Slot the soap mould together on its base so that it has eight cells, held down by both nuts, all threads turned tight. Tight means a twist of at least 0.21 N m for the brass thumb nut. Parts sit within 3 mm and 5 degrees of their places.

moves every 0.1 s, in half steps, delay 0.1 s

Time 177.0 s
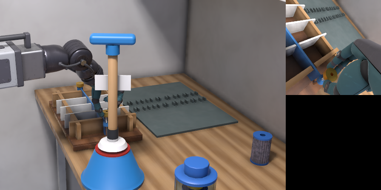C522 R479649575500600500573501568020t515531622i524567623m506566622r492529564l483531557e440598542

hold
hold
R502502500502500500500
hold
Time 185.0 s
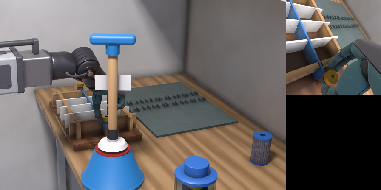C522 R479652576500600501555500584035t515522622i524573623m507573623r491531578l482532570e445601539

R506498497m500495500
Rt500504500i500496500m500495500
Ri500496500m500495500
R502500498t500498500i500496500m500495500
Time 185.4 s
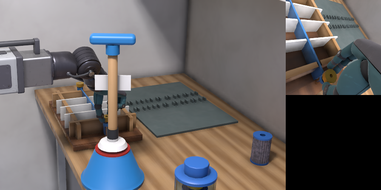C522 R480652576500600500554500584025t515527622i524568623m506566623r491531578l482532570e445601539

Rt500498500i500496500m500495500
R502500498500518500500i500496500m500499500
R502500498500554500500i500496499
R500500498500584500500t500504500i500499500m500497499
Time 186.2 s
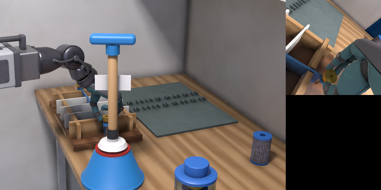C522 R480652576499600501599500515019t515528621i524563623m506562623r492531575l483531567e433601552

R504498501498600498500r500499496l501499496
R504498501500600498500r500499496
R504498501500598500500r500499496l501499496
R504498501498598500500i499492498r500499496l501500496
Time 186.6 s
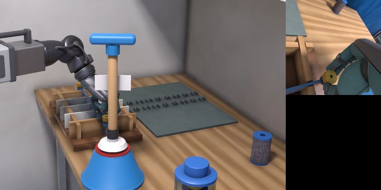C522 R480652576501600501589500455019t513528622i523562623m507561623r492529572l483530563e433601565

R504498501498600500500
R504498501500580500500t503511497i500496499m499494498r500500499l501500500
R504498501500542502500t501501500i500499500m500499500r500500502l500500502
R504498501500504502500t501499500i500501500m500500499
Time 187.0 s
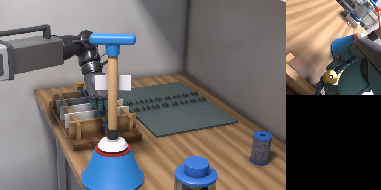C522 R480652576502600501548500412020t512527622i524562623m506562623r492529569l484530560e443602580

R502500498500494500500t501499500m501500499
Rt501499500i499501500m500500499l500500501
Rt501499500i499501500m500501500
Rt501496500i499505500m500504500
Rt502495500i500508500m500508500r500501502l499501504
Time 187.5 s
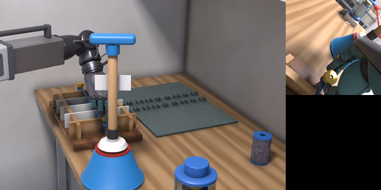C522 R480652576502600500549500413024t512525622i523564623m507564623r492529571l483530562e443601581

Rt502497500i501506500r499502505l499501505
Rt502503500i501501500m500501500l500501504
Rt501500500i501502500m500501500l500501502
Ri500503500m500502500r500501502l500501502
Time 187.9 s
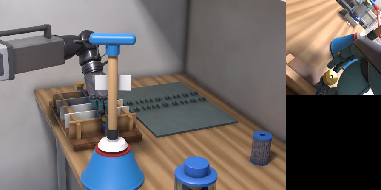C522 R480652576501600500549500413034t514522622i524570623m507571623r491530575l482531566e443601581

Rt500499500l500501502
Rl500501504
Rr500500501
hold
R500500500
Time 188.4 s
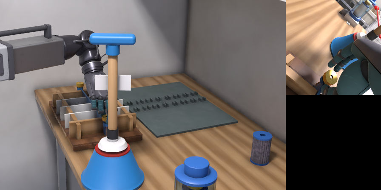C522 R480652576501600500549500413036t515522622i524573623m507573623r491531578l482532569e443601581

R498498502500498500500t500501500i500499500m500499500
R498498502500470500500
R500500500500426500500
R500500498500396500500i500499500
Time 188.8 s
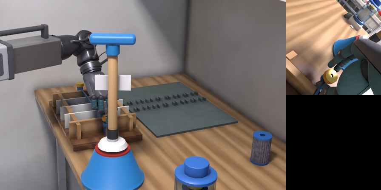C522 R479652576501600500561500421034t515523622i524572623m507572623r491531578l482532570e442601580

R500500498500386500500t500501500
R502500498502386500500
R502500498502384500500
R500500498502384500500
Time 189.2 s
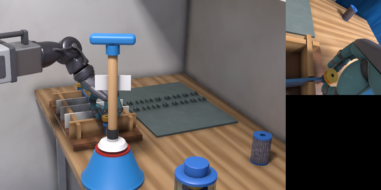C522 R479653576499600501600501499033t515524622i524571623m507572623r491531578l482532570e432601557

R500500498502386500500i500498500m500499500
R502500498502386500500t500503500i500494500m500495500
R504498499502386500500t500505500i500493500m500494500
R504498499504412499500i500492500m500494500
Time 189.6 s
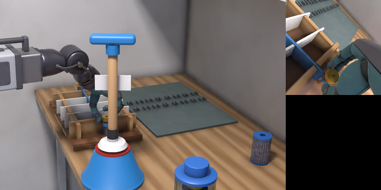C522 R479653576498600500577501564029t515525622i524568623m507569623r491531578l482532570e437601545

R504498499504456499500t500504500i500493499m500499500
Rt500504500i500494499
Rt500503499i500498500m500496499r500500499
Rt501510497i499495499m499493498r500499496l501500498
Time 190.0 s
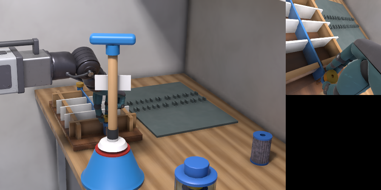C522 R479652576499600501554500584021t515528622i524563623m507567623r491531578l482532570e445601539

R502500498500524502500t502516494i498492498m499490496l501499496
R502500498500562502500t502517494i498491498r500499496
R500500498500590500500t501514496m500492498r500499496l502499496
R500498498500598498500t501514496m500491498r500499496l502500496
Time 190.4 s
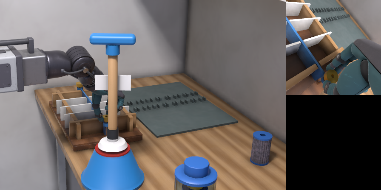C522 R479652576498600501576501565019t516530621i524562623m506565623r491530575l483531566e441601541

R502498498500598498500t501515495i499490498m500490497r500499496l501500496
R502498498500598498500t502517494i498489497m499488496r500499496l501499496
R502498498500598498500t502518493i498489497m499488495r500499496l500499496
R500498498498598500500r500499496l500500497
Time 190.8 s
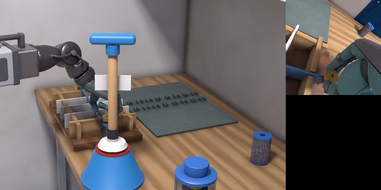C522 R479652576500600502600500502019t515530622i524562623m506565624r492529571l484530561e432601553

R501498496498600500500r500499496
R501498496500598500500i498488497r500500496l500501499
R500498498500598500500
R500496498500598502500t500517494i498489497m500490496r500500497l500500499
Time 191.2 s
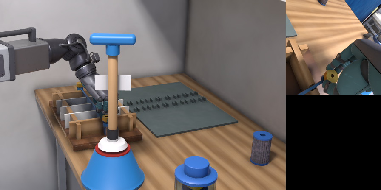C522 R479653576502600502577500437018t516530622i524562623m506565623r492528567l483531558e435602571

R500496498500572502500t500508497i499495499m500495498r500500499
Rt501500500i500501500m499500500r500500501l500500501
R500498498500480502500t501499500m500501500
R502498498500430502500i500501500
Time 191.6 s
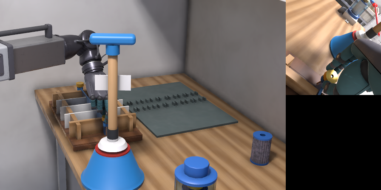C522 R480653576502600501547500412021t516529622i524563623m506566623r492528567l483531557e444601581

R500498498498416500500t500499500i500501500m500501500
R500498498500434498500t499499500i500501500m500502500
R502500498500452500500t498496500i500508500m500505500r500500501l500500501
R502500498500460500500t498495500i500509500r500500503l499501504
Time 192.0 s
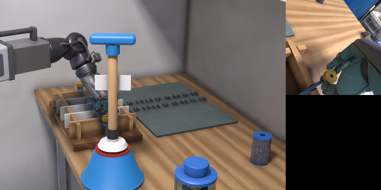C522 R479652576501600501583500444025t517527622i524566623m506568623r492529567l483531558e435601572

R502500498500460500500t498497499i500505499l500500508
R502500498502460500500t499500500i500500499r500502508l499501507
R502500498502442500500i500498500r500501505l500500504
R500502498500414500500m500499499l500501502
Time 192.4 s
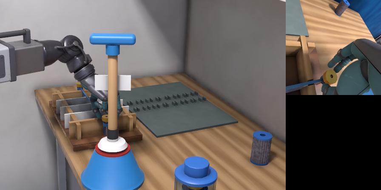C522 R480652576500600501596500471033t515524622i524571623m506571623r492529574l482531565e433601565

R500502498500394500500r499501503l500501505
R500500498502386500500i500499500m500499500l500501505
R502498498502384500500t500504500i500496500m500496500
R504498499502384500500t500505500i500493500r500501501
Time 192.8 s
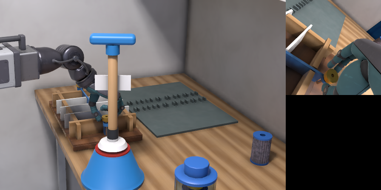C522 R479653576499600500585501553030t515525622i524570623m506570623r491531578l482532569e436601545

R504498499502412500500t500505500m500495500
R504498501504456501500t500502500i500493499m500495500l500500501
R502500500t500499500i500498500m500495500
Rm500495500
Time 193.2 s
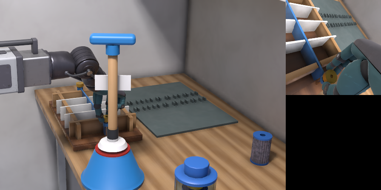C522 R480652576499600501558499582022t515527623i524564623m506564623r491531579l482532570e444601539

Rt500508498i499497500m500498499r500500498
R500502498500530500500t501515496i499493499m500496498r500499496l501499497
R500502498498574500500t501512497i499495499m500497498l502499496
R500500498500604500500t502512497i499494499m500496498r500499496
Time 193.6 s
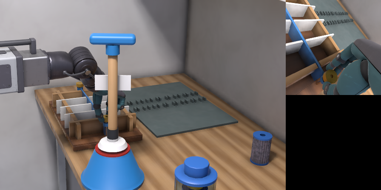C522 R480652576499600501569500572020t514529622i524563623m506564623r491531577l482532569e443601540

R502500500500614500500t503513496i498493498m500493497r500499496l502500496
R502498500500616498500t504515495i498491498m500492497r500499496l501499496
R502498500500618498500t504516495i498490498m500491497r500499496l501499496
R504498499500618498500t504518493i498489497m499490496r500499496l501499496
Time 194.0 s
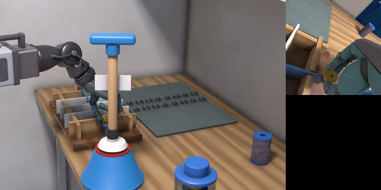C522 R479653576499600502600501491020t514530622i524564623m506564623r491530572l483530563e432601558

R504498499498616498500t504519493i498488497r500499496l501500497
R504498501498616500500r500499496l501500497
R502498500498616500500i498490498m500492497
R502496500498586500500t502509498i499495499m500496499r500500499l500500499
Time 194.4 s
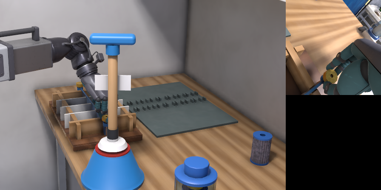C522 R479653576501600502569501427019t514529622i524563623m505563622r492529569l484530559e437601573

R502498498t500499500i500499500m501500500r500501502l500500502
R503498496500482502500i500501500m500500499l500500502
R502498498500432502500t501499500m500501500
R502498498500420500500i500501500m500501500
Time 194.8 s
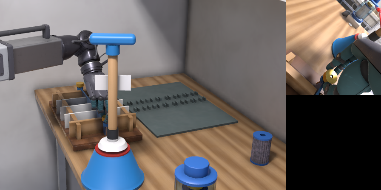C522 R480652576501600501564500423023t514527622i524565623m506565623r492529571l484530560e440601577

R502500498500436500500t500499500i500502500m500502500
R502500500500454500500t500496500i500505500m500504500
R502500500500460498500t500496500i500504500
R502500498500462498500m500503500l500500501
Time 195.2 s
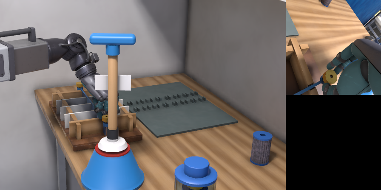C522 R480652576501600501587500450028t514525622i524568624m506568623r492529571l484530560e435601570

R501500496500462500500t500500499i500502500m500502500r500501503l499501504
R502500498500462500500t500501500i500501500r500500504l499501505
R502500498502462500500m501501500r500500504
R502500498502462500500r500501504l499501507
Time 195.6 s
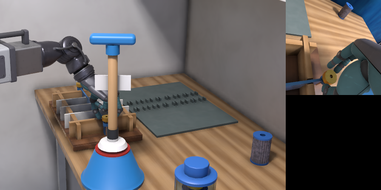C522 R480652576501600501598500480031t514524622i524570623m506570623r492530574l483531565e432601561

R500500498500462500500l500501506
R500500498500462500500
R502500498500462500500r500501501l500501502
R502502498500444502500
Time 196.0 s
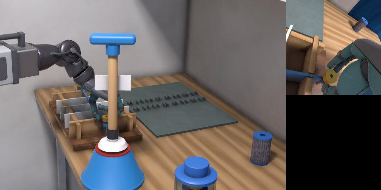C522 R479652576500600501600500504031t514524622i524570623m507570623r492531578l482532570e431601556

R500502500500414502500t501501500i500499500
R500502498502392502500t501505500i500493499m500496500
R503500496502386500500t500506500i500491499m500495500
R504498499502414500500m500495500
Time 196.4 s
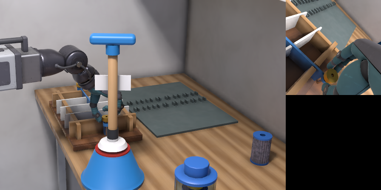C522 R479653576499600500572500569024t515528622i524566623m507568623r492532578l482532570e440601542

R504498501502456500500t500505500i499500500
Rt500505498i499498499m500498499
R500500498t501514495i499495499m499495498r500499496l501500498
Rt501518493i499491498m499493497l502499496
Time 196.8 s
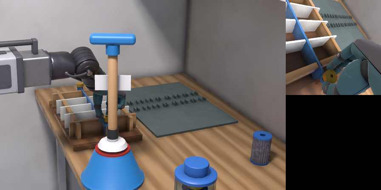C522 R480652576499600501558500582021t516529622i524564623m506565623r492532578l482532570e444601539

R502500498500530502500t500514495i499494499m500494498r500499496
R502500498500574502500i499493499m500493498r500499496l502499496
R502500498500604500500r500499496l501499496
R502500498500614498500t501515495i499492498m499492497r500499496l501499496
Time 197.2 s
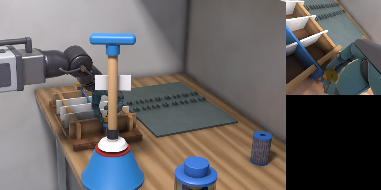C522 R479653576498600501587501550020t515530622i524564623m506566623r492530573l483531564e436601545

R504498499500616498500t501517494i498491497m499491496r500499496l501499496
R502498498500616498500t502519493i498490497m500490496r500499496l501500497
R504498499498616498500r500499496l501500497
R504498499498616500500r500499496
